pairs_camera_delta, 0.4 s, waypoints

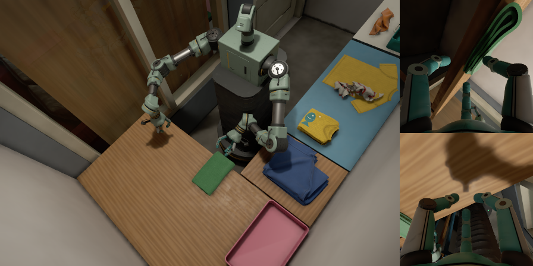R -231 -36 1536, 16 45 88, 22 -88 41, 33, tips 0 -24 147, 21 12 147, -21 12 147. L 148 109 1526, -57 78 25, 33 49 -81, 69, tips 0 43 147, 37 -21 147, -37 -21 146. Base. Camera 2204, -16 -45 -88

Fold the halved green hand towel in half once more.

R: position x=+0 y=+0 z=+0 grip=-1 thumb thumb_x=+0 thumb_y=-1 thumb_z=+0 index index_x=+0 index_y=+0 index_z=+0 middle middle_x=+0 middle_y=+0 middle_z=+0 | L: position x=-46 y=+39 z=-20 rotation rx=-0.4 ry=+0.1 rz=+0.0 grip=-1 thumb thumb_x=+0 thumb_y=+0 thumb_z=+0 index index_x=+0 index_y=+0 index_z=+0 middle middle_x=+0 middle_y=+0 middle_z=+0 | base forward=+0 left=+0 turn_left=+0.0
